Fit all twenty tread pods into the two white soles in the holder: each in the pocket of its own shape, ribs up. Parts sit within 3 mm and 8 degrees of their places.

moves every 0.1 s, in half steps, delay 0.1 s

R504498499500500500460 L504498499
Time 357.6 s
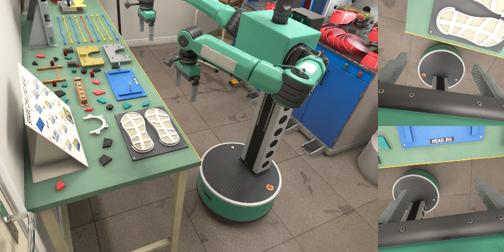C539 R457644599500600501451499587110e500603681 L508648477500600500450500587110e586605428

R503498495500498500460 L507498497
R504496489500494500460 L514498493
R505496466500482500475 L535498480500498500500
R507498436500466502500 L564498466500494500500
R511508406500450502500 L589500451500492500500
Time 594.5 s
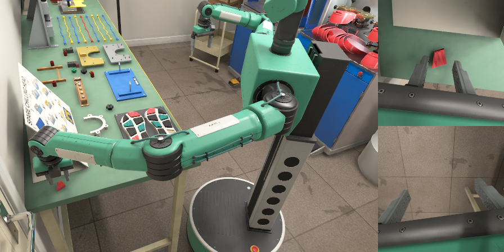C539 R532668626500600500419500442110e621632646 L403707407494599512592500540041e494633376

L500520498
L502510498
hold
L502498498
hold
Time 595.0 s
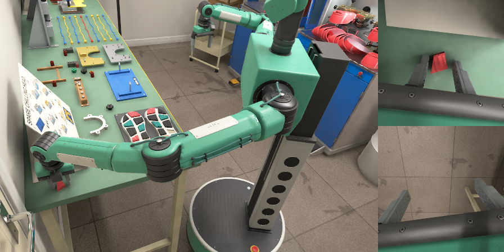C539 R532668626500600500419500442110e621632646 L403711407494599512591501541041e494636377

L502498500500500500473
L502498498
hold
hold
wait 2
L502490498
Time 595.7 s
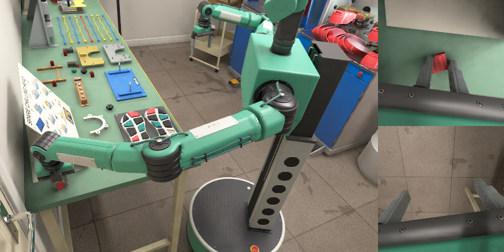C539 R532668626500600500419500442110e621632646 L403711407494599512591500540026e494636377

L502476498
L506456499e501476494
L516442501500502500500e509464484
L544448505500508500500
L573464511500514500500
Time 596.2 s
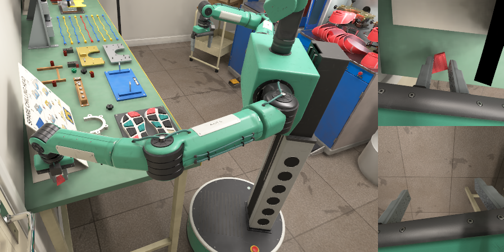C539 R532667626500600500419500442110e621631646 L405701407494599512592501539026e495631374

L599484526500520498500
L611494547502524498500
L606500572502528498500
L591502594500530498500
L566508607500528498500
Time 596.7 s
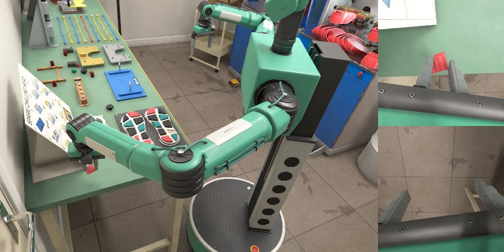C539 R532667626500600500419500442110e621631646 L430698420496599513598501519026e506627359

L545518609500524498500e465504540
L527538589500518498500e465510544
L513552560502512500500
L507546528
L503528507
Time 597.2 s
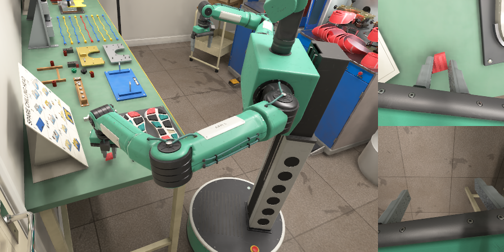C539 R531668626500600500419500442110e621632646 L439707442499599513600500502026e500629367

L502516498
L502510498
L500506500
L500504500
hold
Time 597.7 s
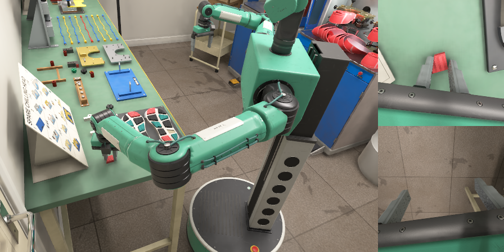C539 R532668626500600500419500442110e621632646 L439711443499599514600501503026e499631368

hold
L500498498
hold
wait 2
L502500498500500500510
L502500498500500500508
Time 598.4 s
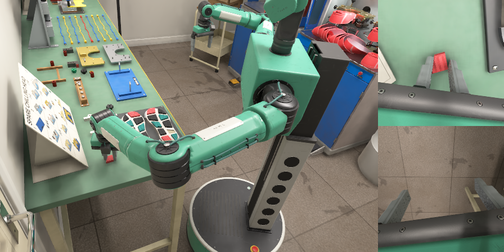C539 R532668626500600500419500442110e621632646 L439711443499599514600501502026e499632368

hold
L502498498
hold
L502492498
L502484498
L502468498500502500500
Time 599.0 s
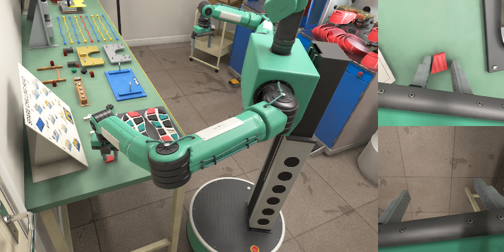C539 R532668626500600500419500442110e621632646 L439710443499599514600500502034e499631368

L502454498500504500500
L502458498497518504500
L502476498495536505500
L500490500493554505500
L498496500491570506509
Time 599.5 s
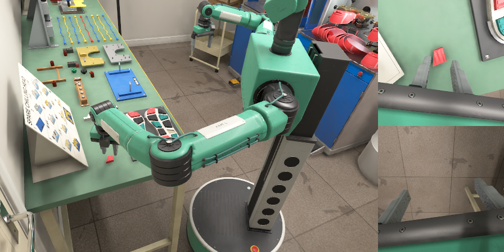C539 R532668626500600500419500442110e621632646 L439702443499599512599503489034e499628368

L498498500489578506500
L500498498489582506500e486492520
L500498500491576504500
L500498500491568502500
L500500498494550501500
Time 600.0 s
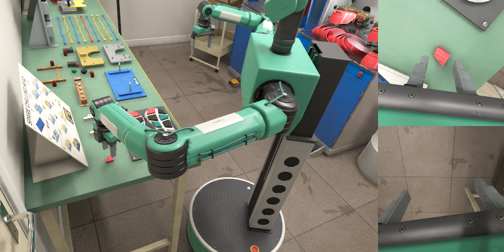C539 R532668626500600500419500442110e621631646 L438702443499600503569503427043e497626372

L500500498496528501500
L502498498498512500500
L502498498
hold
hold
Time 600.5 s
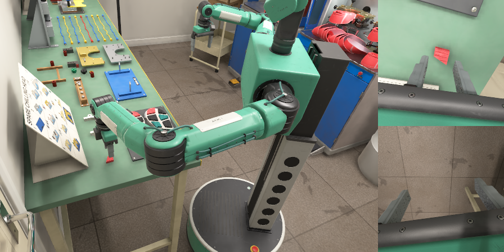C539 R532668626500600500419500442110e621631646 L438702443500600500548500412043e496626373

L503520496
L503540496
L503542496
L500528498
L503516496
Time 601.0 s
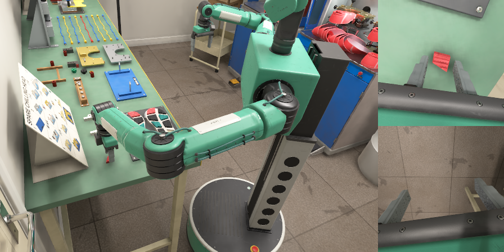C539 R532668626500600500419500442110e621631646 L438709443500600500548500412043e495629374

L503510496
hold
hold
L502498500500500500473
hold
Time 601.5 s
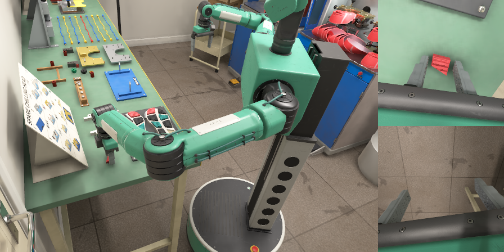C539 R532668626500600500419500442110e621631646 L438711443500600500548500412043e495631374

L500498498
hold
hold
L502498498
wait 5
L503500496
hold
hold
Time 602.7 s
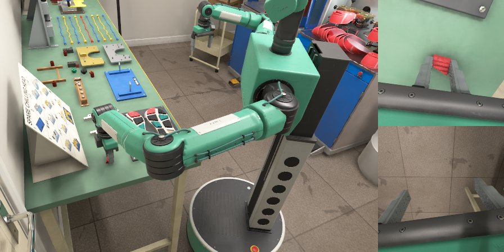C539 R532668626500600500419500442110e621631646 L438711443500600499548500412028e495631374

hold
L500490498
L502478498
L506456501502504502500e501474496
L515440507500510500500
L536446524500526500500
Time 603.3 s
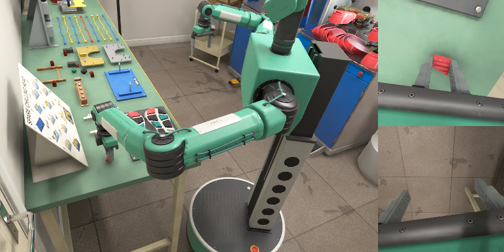C539 R532668626500600500419500442110e621631646 L438707443499600500547500412028e496628373

L559464542500544500500
L582482559500562500500
L596492570500574498500
L603498576500578498500
L603500576500578500500e481496533
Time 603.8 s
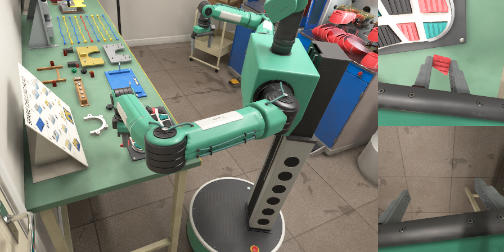C539 R532668626500600500419500442110e621632646 L455698455499600500504500400028e495624374

Re498498502 L603500576500578500500e474494546
L603498576500578498500e473496552
L603498576500578498500
L600502571500574500500
L584504560500564500500
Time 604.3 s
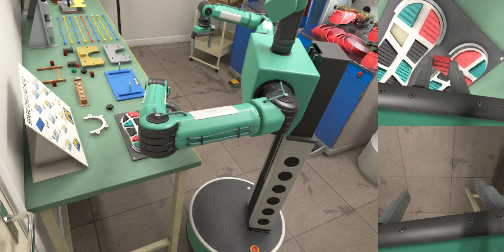C539 R532668626500600500419500442110e621632646 L483698476499600500436499423028e489623386

L563510543500548498500
L538510524500528498500
L516508509502512500500
L506506501
L502502498500500500500
